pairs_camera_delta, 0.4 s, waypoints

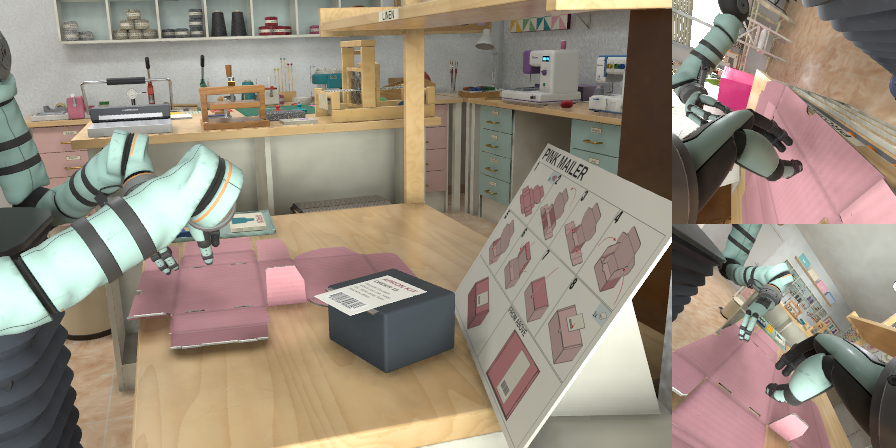R -175 34 892, -2 77 64, -14 -64 76, 21, tips 13 22 104, 18 56 105, 3 56 105. L -272 64 1060, 40 86 31, -20 -25 95, 22, tips 12 -22 105, 18 -57 106, 3 -57 105. Base. Camera 1142, -3 -97 -26

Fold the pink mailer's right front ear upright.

R: position x=-59 y=+45 z=-36 rotation rx=+11.0 ry=-1.9 rz=+1.4 grip=-1 thumb thumb_x=+0 thumb_y=-1 thumb_z=+1 index index_x=+0 index_y=+0 index_z=+0 middle middle_x=+0 middle_y=+0 middle_z=+1 | L: position x=+0 y=+0 z=+0 rotation rx=-0.3 ry=-0.2 rz=+0.4 grip=+1 thumb thumb_x=+1 thumb_y=-2 thumb_z=+0 index index_x=+0 index_y=-1 index_z=+0 middle middle_x=+0 middle_y=+0 middle_z=+0 | base forward=-1 left=+0 turn_left=+0.0
